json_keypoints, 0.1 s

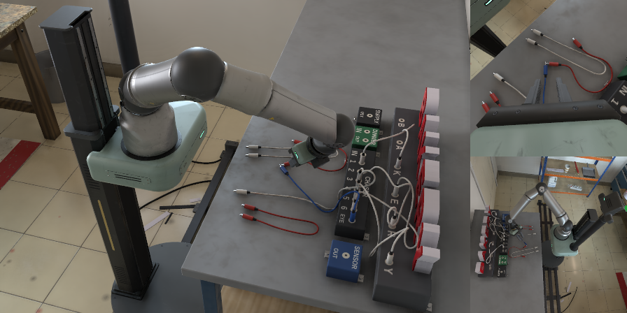R 439 44 901, -42 41 -81, 69 72 1, 30. Base. Camera 589 -947 1764, -24 72 -65, 96 28 -4
{"arm": {"points": [489.4, -4.8, 997.9, 421.5, 26.1, 900.6, 456.2, 62.3, 900.8]}, "base": [0.0, 0.0, 0.000]}

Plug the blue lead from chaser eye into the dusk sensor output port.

{"arm": {"points": [484.4, -13.0, 972.1, 409.6, 27.2, 883.6, 445.3, 62.5, 883.7]}, "base": [0.0, 0.2, 0.000]}
